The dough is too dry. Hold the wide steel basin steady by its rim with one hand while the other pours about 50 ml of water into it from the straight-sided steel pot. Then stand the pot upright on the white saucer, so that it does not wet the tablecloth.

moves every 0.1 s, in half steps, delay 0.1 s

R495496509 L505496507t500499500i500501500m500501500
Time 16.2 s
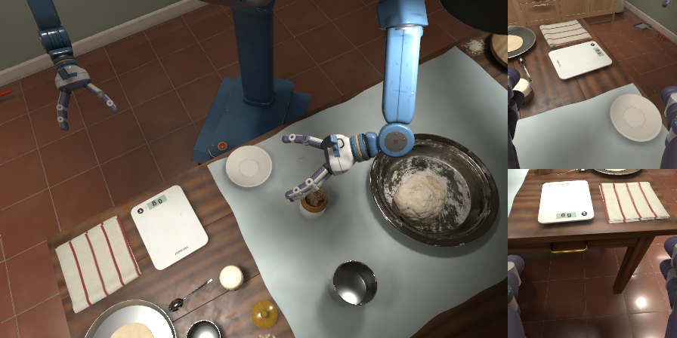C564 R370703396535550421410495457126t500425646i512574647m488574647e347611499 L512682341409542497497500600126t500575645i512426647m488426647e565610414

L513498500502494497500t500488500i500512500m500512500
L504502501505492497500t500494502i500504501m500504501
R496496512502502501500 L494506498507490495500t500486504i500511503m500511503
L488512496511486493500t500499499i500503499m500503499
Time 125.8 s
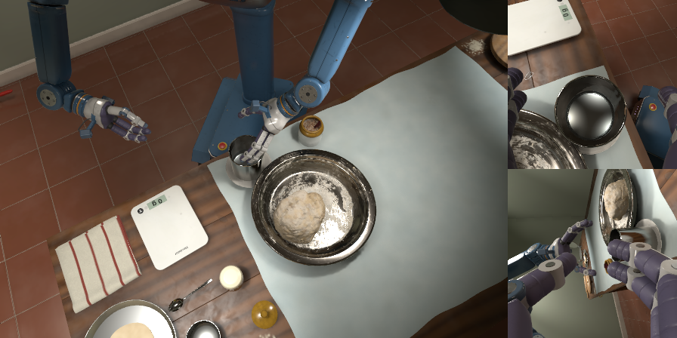C564 R418686372591525467475597503028t500477645i512522646m488522646e386610447 L484699373429570492489501599126t500572645i512429647m488429646e553591421

hold
hold
hold
hold
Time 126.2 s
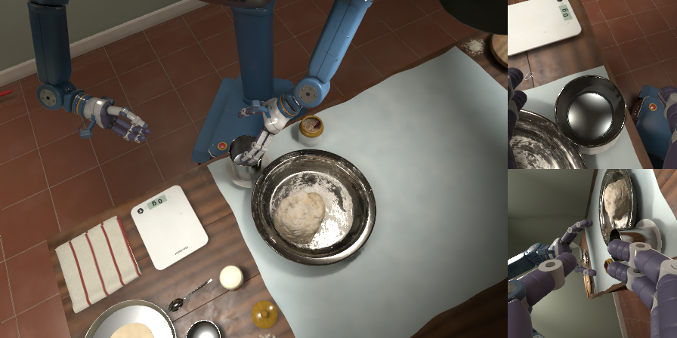C564 R418686372591525467475597503028t500477645i512522646m488522646e386610447 L484699373429570492489501599126t500572645i512429647m488429646e553591421

hold
hold
hold
hold
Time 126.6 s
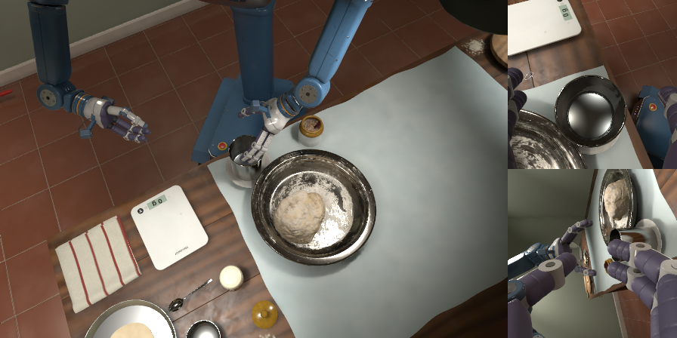C564 R418686372591525467475597503028t500477645i512522646m488522646e386610447 L484699373429570492489501599126t500572645i512429647m488429646e553591421

hold
hold
hold
hold
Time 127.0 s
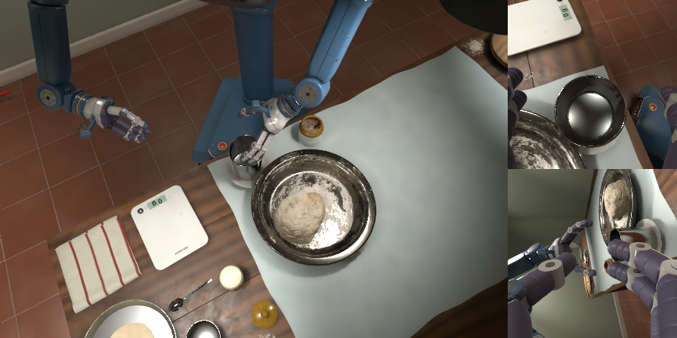C564 R418686372591525467475597503028t500477645i512522646m488522646e386610447 L484699373429570492489501599126t500572645i512429647m488429646e553591421

hold
hold
hold
hold
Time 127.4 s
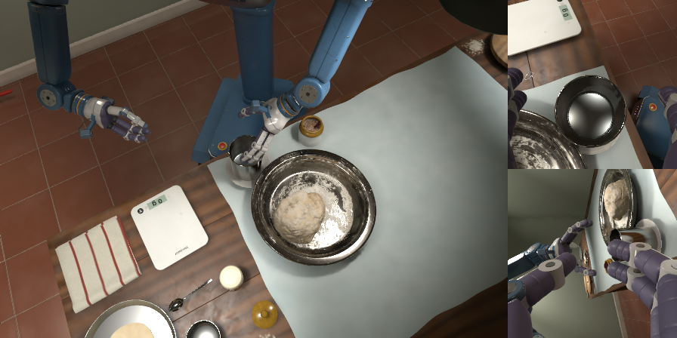C564 R418686372591525467475597503028t500477645i512522646m488522646e386610447 L484699373429570492489501599126t500572645i512429647m488429646e553591421

hold
hold
hold
hold
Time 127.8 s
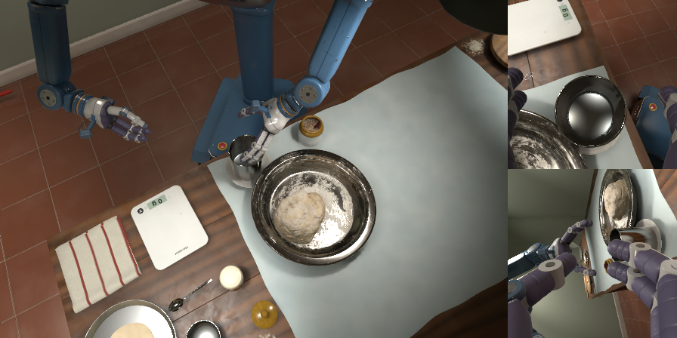C564 R418686372591525467475597503028t500477645i512522646m488522646e386610447 L484699373429570492489501599126t500572645i512429647m488429646e553591421

hold
hold
hold
hold
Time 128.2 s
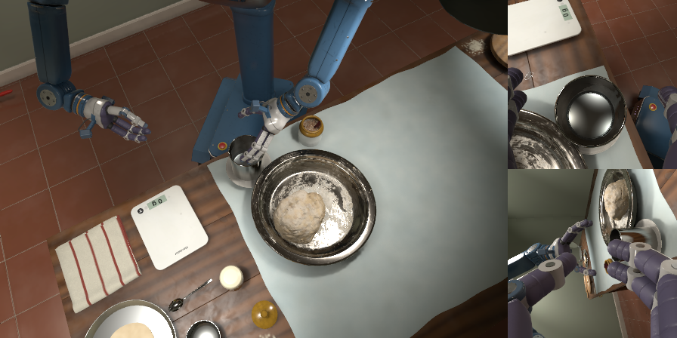C564 R418686372591525467475597503028t500477645i512522646m488522646e386610447 L484699373429570492489501599126t500572645i512429647m488429646e553591421

hold
hold
hold
hold
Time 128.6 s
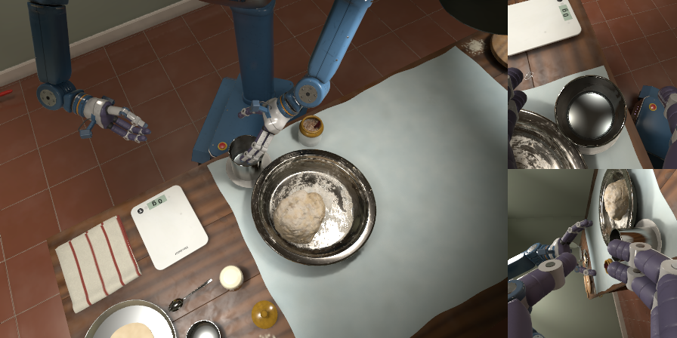C564 R418686372591525467475597503028t500477645i512522646m488522646e386610447 L484699373429570492489501599126t500572645i512429647m488429646e553591421

hold
hold
hold
hold
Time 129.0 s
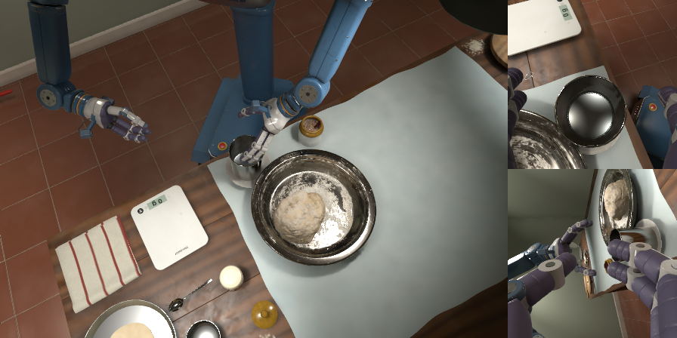C564 R418686372591525467475597503028t500477645i512522646m488522646e386610447 L484699373429570492489501599126t500572645i512429647m488429646e553591421

hold
hold
hold
hold
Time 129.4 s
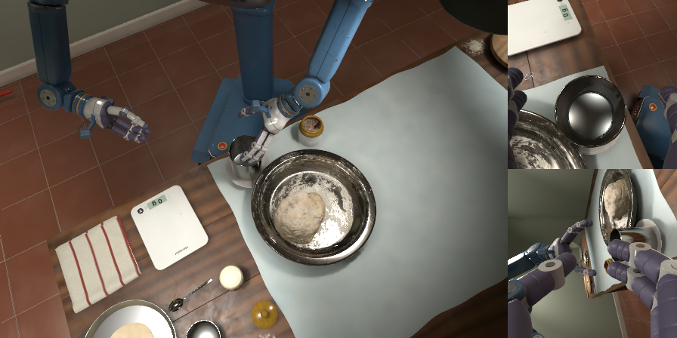C564 R418686372591525467475597503028t500477645i512522646m488522646e386610447 L484699373429570492489501599126t500572645i512429647m488429646e553591421

hold
hold
hold
hold
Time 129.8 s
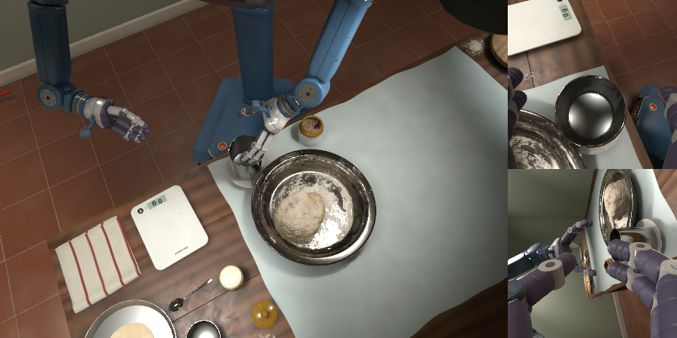C564 R418686372591525467475597503028t500477645i512522646m488522646e386610447 L484699373429570492489501599126t500572645i512429647m488429646e553591421

hold
hold
hold
hold
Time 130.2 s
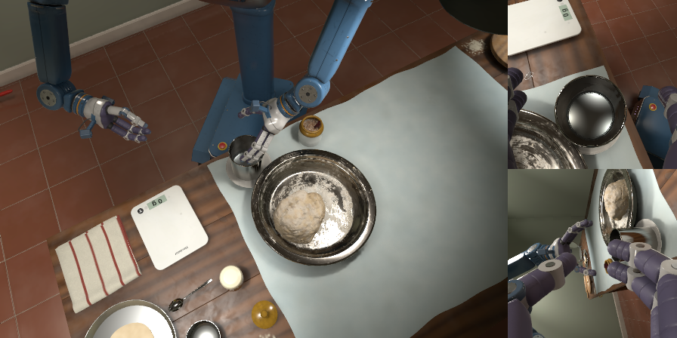C564 R418686372591525467475597503028t500477645i512522646m488522646e386610447 L484699373429570492489501599126t500572645i512429647m488429646e553591421

hold
hold
hold
hold
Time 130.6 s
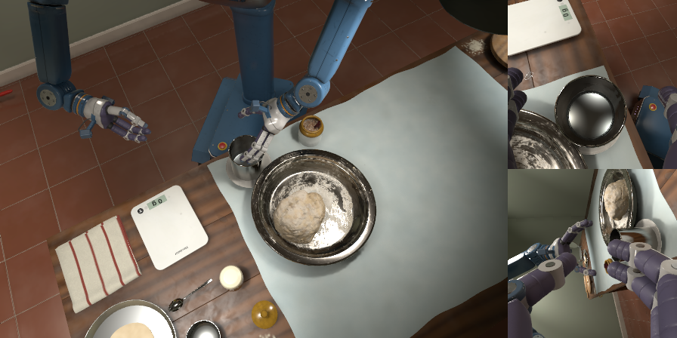C564 R418686372591525467475597503028t500477645i512522646m488522646e386610447 L484699373429570492489501599126t500572645i512429647m488429646e553591421

hold
hold
hold
hold
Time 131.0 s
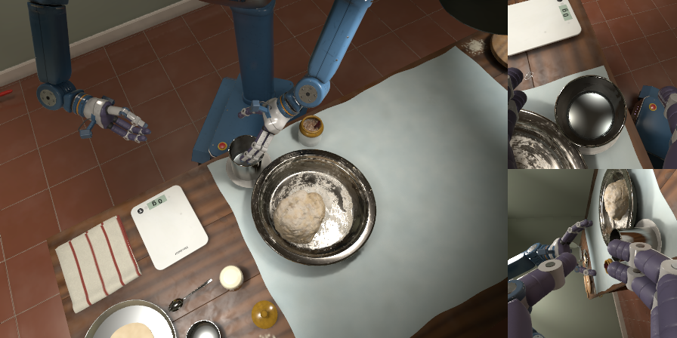C564 R418686372591525467475597503028t500477645i512522646m488522646e386610447 L484699373429570492489501599126t500572645i512429647m488429646e553591421

hold
hold
hold
hold
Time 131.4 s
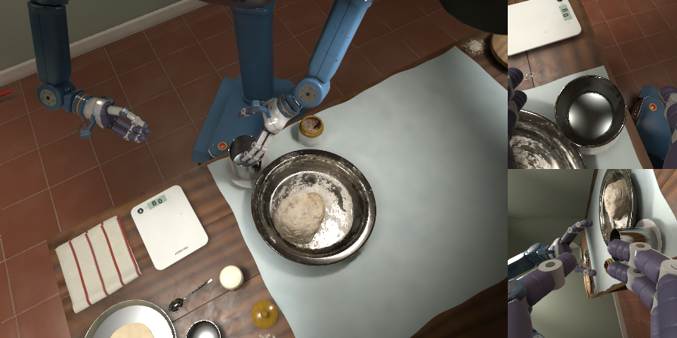C564 R418686372591525467475597503028t500477645i512522646m488522646e386610447 L484699373429570492489501599126t500572645i512429647m488429646e553591421

hold
hold
hold
hold
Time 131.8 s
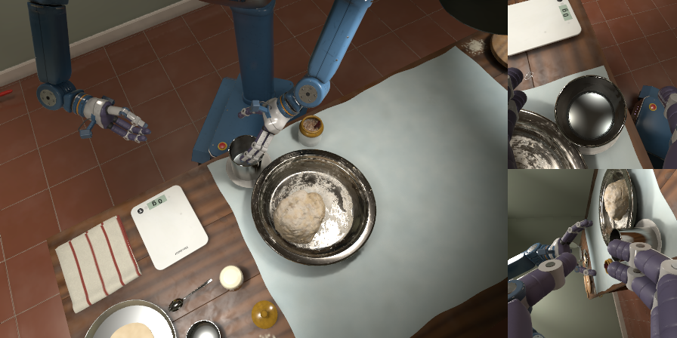C564 R418686372591525467475597503028t500477645i512522646m488522646e386610447 L484699373429570492489501599126t500572645i512429647m488429646e553591421

hold
hold
hold
hold
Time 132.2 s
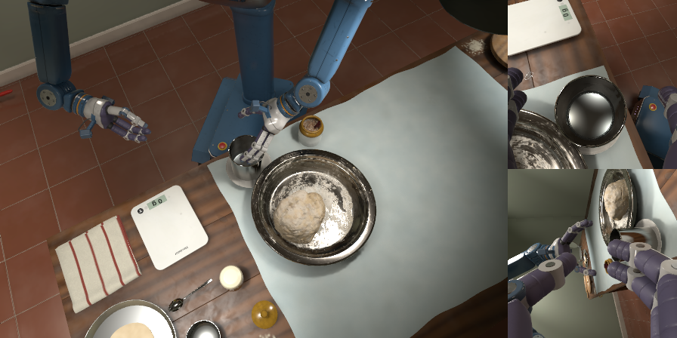C564 R418686372591525467475597503028t500477645i512522646m488522646e386610447 L484699373429570492489501599126t500572645i512429647m488429646e553591421

hold
hold
hold
hold
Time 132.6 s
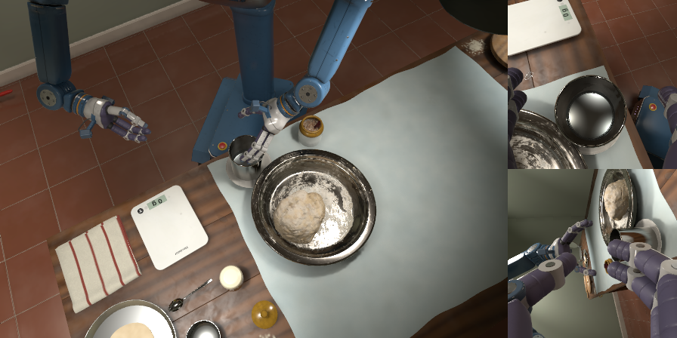C564 R418686372591525467475597503028t500477645i512522646m488522646e386610447 L484699373429570492489501599126t500572645i512429647m488429646e553591421

hold
hold
hold
hold
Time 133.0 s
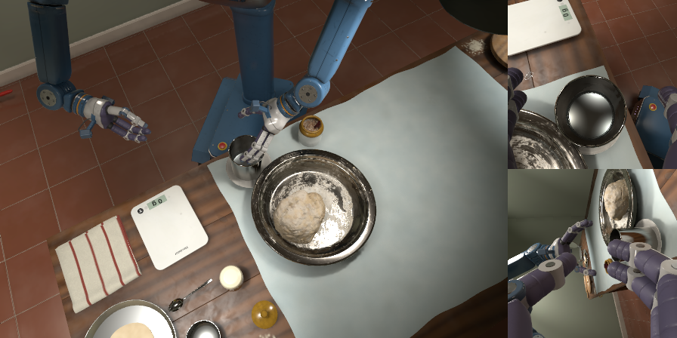C564 R418686372591525467475597503028t500477645i512522646m488522646e386610447 L484699373429570492489501599126t500572645i512429647m488429646e553591421

hold
hold
hold
hold
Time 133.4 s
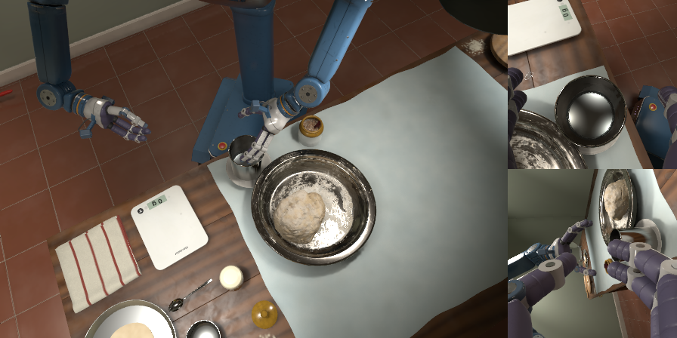C564 R418686372591525467475597503028t500477645i512522646m488522646e386610447 L484699373429570492489501599126t500572645i512429647m488429646e553591421

hold
hold
hold
hold
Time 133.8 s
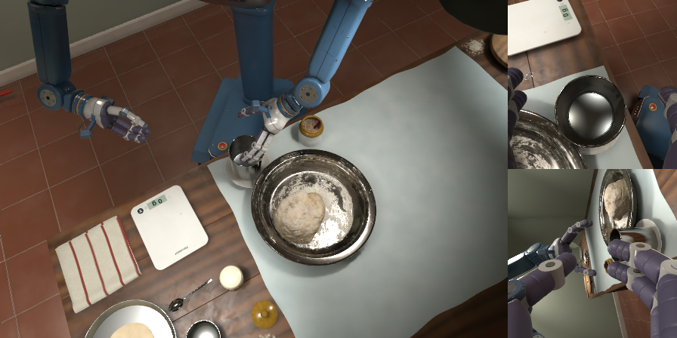C564 R418686372591525467475597503028t500477645i512522646m488522646e386610447 L484699373429570492489501599126t500572645i512429647m488429646e553591421

hold
hold
hold
hold
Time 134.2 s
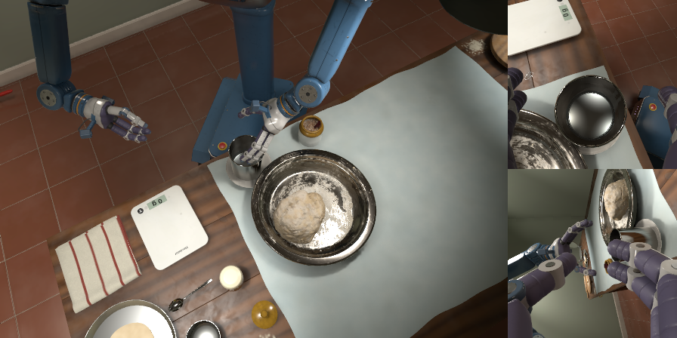C564 R418686372591525467475597503028t500477645i512522646m488522646e386610447 L484699373429570492489501599126t500572645i512429647m488429646e553591421

hold
hold
hold
hold
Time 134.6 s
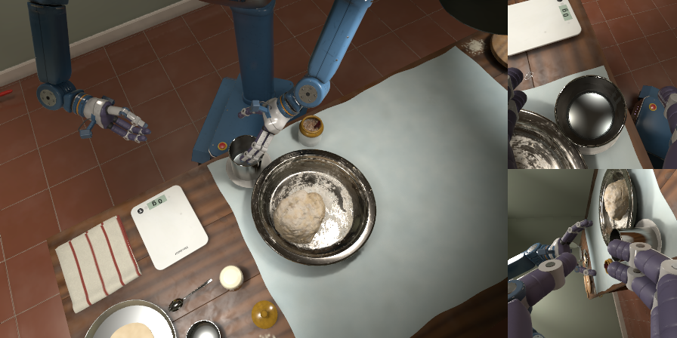C564 R418686372591525467475597503028t500477645i512522646m488522646e386610447 L484699373429570492489501599126t500572645i512429647m488429646e553591421

hold
hold
hold
hold
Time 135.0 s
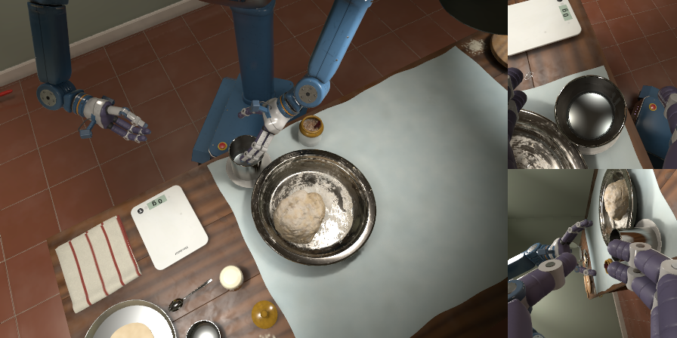C564 R418686372591525467475597503028t500477645i512522646m488522646e386610447 L484699373429570492489501599126t500572645i512429647m488429646e553591421

hold
hold
hold
hold
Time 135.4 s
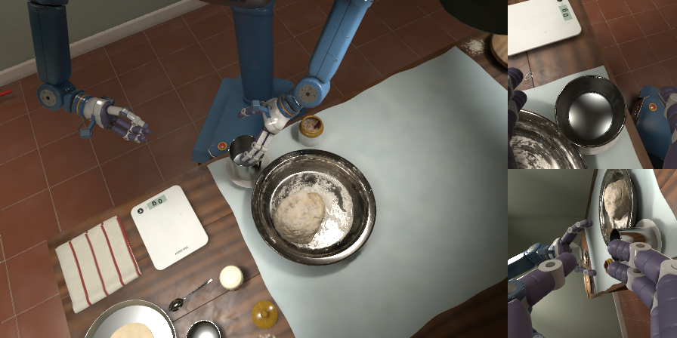C564 R418686372591525467475597503028t500477645i512522646m488522646e386610447 L484699373429570492489501599126t500572645i512429647m488429646e553591421

hold
hold
hold
hold
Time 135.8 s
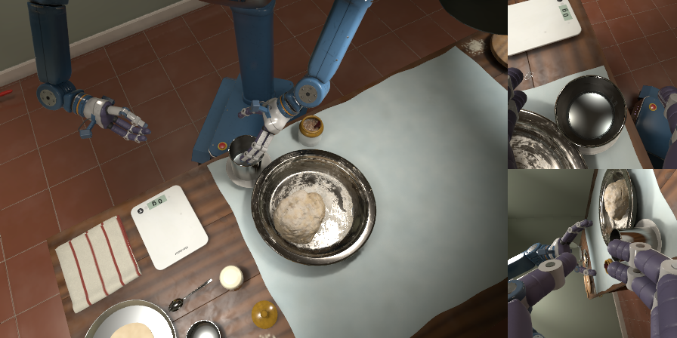C564 R418686372591525467475597503028t500477645i512522646m488522646e386610447 L484699373429570492489501599126t500572645i512429647m488429646e553591421

L505498494500496500500t500496500i500504500m500505500
L504498482498492499500t500487500i500512500m500513500
L502498466497486498500i500512500m500513500
L502500448494480495500t500491500i500511500m500512500
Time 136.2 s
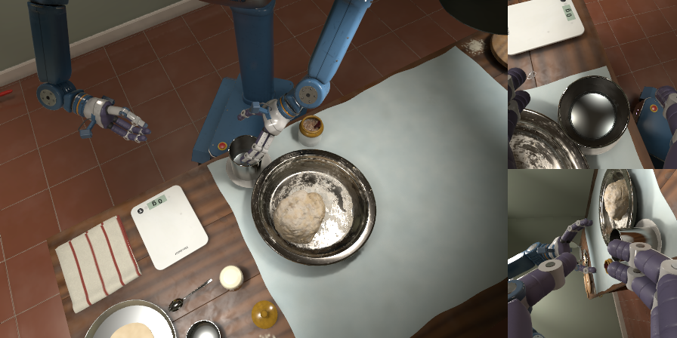C564 R418686372591525467474597503028t500477645i512522646m488522646e386610447 L484699371429570490486501599116t500567646i512434647m488435647e552591420

L503502434492474494500t500495500i500511500m500512500
L508504422491470493500t500496500i500511500m500513500
L512506420492466491500t500495500i500511500m500512500
L514510424493464489500t500493500i500511500m500511500
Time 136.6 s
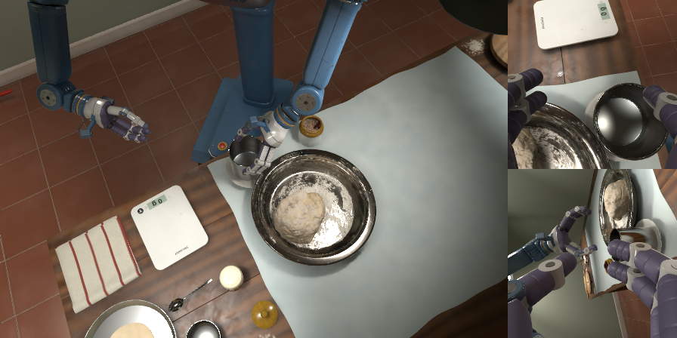C564 R418686372591525467474597503028t500477645i512522646m488522646e386610447 L485700357435572475470506595090t500557646i512449647m488450646e545591418

L516512431494464488500t500491500i500505500m500505500
L515514438497466485500t500491500i500505500m500504500
L515518448501466486500t500491500i500504500
L513522457504466485500t500501500i500502500m500502500
